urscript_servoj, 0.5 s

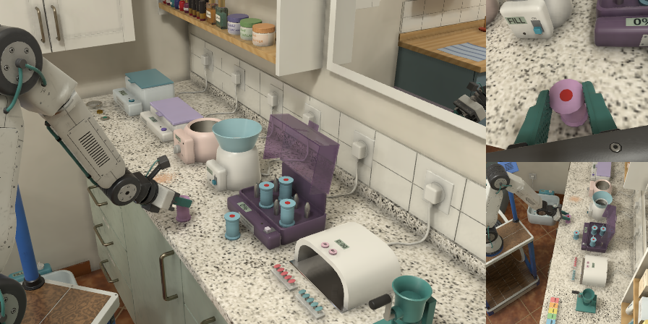R joints -77 15 136 -156 28 -14, 400 520 59, 35 74 -57, 90 -43 0, 35. Camera 906 -615 803, -25 85 -46, 96 28 -1
servoj([-1.3517, 0.2625, 2.3777, -2.7299, 0.4816, -0.2364])
rq_move(173)

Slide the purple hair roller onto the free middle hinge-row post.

servoj([-1.3513, 0.1597, 2.3591, -2.5973, 0.4008, -0.3770])
rq_move(179)
